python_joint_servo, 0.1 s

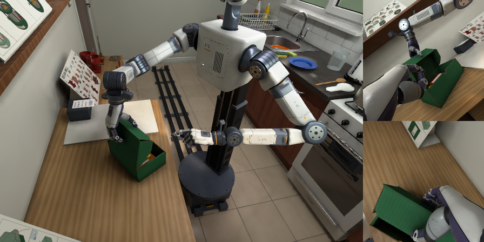R joints 68 11 -57 70 59 -90 47, 615 10 1039, -44 19 -88, 90 13 -42, 66, tips 14 4 124, 21 84 125, 4 86 125, -13 85 121, -28 83 109. L joints -17 54 -21 128 17 -7 21, 422 147 962, 52 -43 -74, -57 47 -67, 0, tips 33 -78 94, 29 -110 122, 5 -40 64, -10 -38 59, -22 -37 54. Torso joints 780. Base. Camera 886 635 1654, -52 -57 -64, -77 64 5
right.servo_j([1.189, 0.189, -0.990, 1.219, 1.031, -1.569, 0.820])
right.gripper.move(0.066)
right.move_thumb(0.014, 0.004, 0.124)
right.move_index(0.021, 0.084, 0.125)
right.move_middle(0.004, 0.086, 0.125)
right.move_ring(-0.013, 0.085, 0.121)
right.move_little(-0.028, 0.083, 0.109)
left.servo_j([-0.293, 0.934, -0.372, 2.239, 0.300, -0.116, 0.362])
left.gripper.move(0.000)
left.move_thumb(0.033, -0.078, 0.094)
left.move_index(0.029, -0.110, 0.122)
left.move_middle(0.005, -0.040, 0.064)
left.move_ring(-0.010, -0.038, 0.059)
left.move_little(-0.022, -0.037, 0.054)
torso.move(0.780)
base.move(0.000, 0.000, 0.000)

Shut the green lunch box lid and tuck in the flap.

right.servo_j([1.185, 0.187, -0.992, 1.215, 1.032, -1.568, 0.820])
right.gripper.move(0.052)
right.move_thumb(0.015, 0.006, 0.124)
right.move_index(0.020, 0.084, 0.125)
right.move_middle(0.004, 0.085, 0.125)
right.move_ring(-0.013, 0.084, 0.122)
left.servo_j([-0.291, 0.948, -0.373, 2.238, 0.307, -0.112, 0.366])
left.move_middle(0.005, -0.039, 0.065)
